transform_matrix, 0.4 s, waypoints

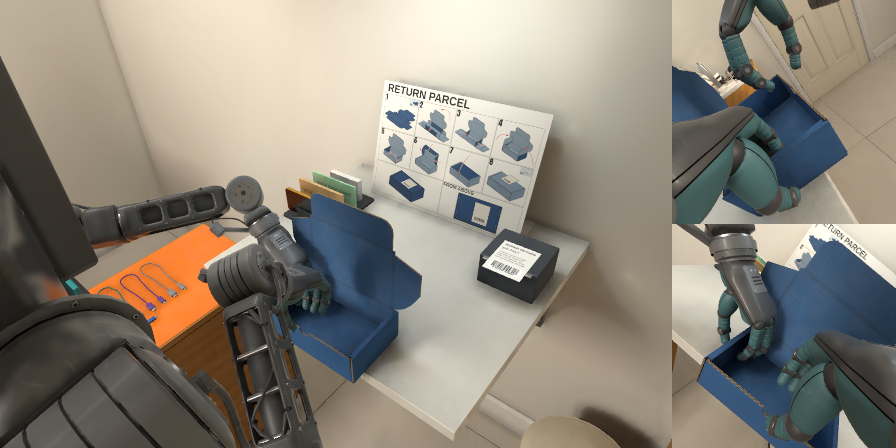R 388 18 921, 5 1 -100, 98 18 6, 36, tips 15 21 124, 21 73 125, 4 72 125, -13 75 122. L 458 122 855, -1 -12 -99, 5 99 -13, 28, tips 15 -25 124, 20 -68 126, 4 -68 125, -12 -69 121. Base. Camera 30 -448 1525, 58 57 -58, 66 -74 -8
right matrix: -0.177 0.983 0.055 0.388 0.984 0.176 0.014 0.018 0.004 0.056 -0.998 0.921; gripper: 0.036; thumb: 0.015 0.021 0.124; index: 0.021 0.073 0.125; middle: 0.004 0.072 0.125; ring: -0.013 0.075 0.122
left matrix: -0.999 0.051 -0.012 0.458 0.052 0.991 -0.125 0.122 0.006 -0.125 -0.992 0.855; gripper: 0.028; thumb: 0.015 -0.025 0.124; index: 0.020 -0.068 0.126; middle: 0.004 -0.068 0.125; ring: -0.012 -0.069 0.121
base: 0.000 0.000 0.000

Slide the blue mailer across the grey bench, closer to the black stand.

right matrix: -0.182 0.982 0.040 0.389 0.983 0.182 0.012 0.013 0.004 0.042 -0.999 0.874; gripper: 0.025; thumb: 0.016 0.031 0.122; index: 0.021 0.066 0.125; middle: 0.004 0.069 0.125; ring: -0.013 0.068 0.122
left matrix: -0.999 0.047 -0.011 0.458 0.048 0.991 -0.124 0.157 0.005 -0.125 -0.992 0.913; gripper: 0.029; middle: 0.005 -0.068 0.125
